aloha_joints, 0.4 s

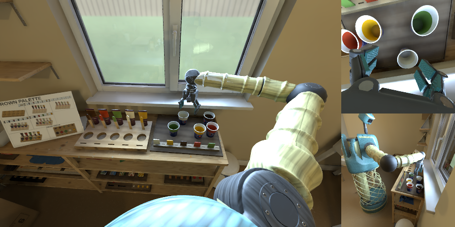R joints 105 86 72 114 89 87 -84, 583 -548 180, 0 0 -100, 93 37 0, 98. Torso joints 667. Base. Head -37 42. Camera 118 -51 742, 60 -44 -67, -60 -80 0
[1.834, 1.500, 1.248, 1.988, 1.562, 1.510, -1.469, 0.87, 0.667, 0.000, 0.000, 0.000, -0.639, 0.732]

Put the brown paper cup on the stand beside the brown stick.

[1.844, 1.588, 1.234, 1.967, 1.533, 1.515, -1.884, 0.87, 0.667, 0.000, 0.000, 0.000, -0.639, 0.732]
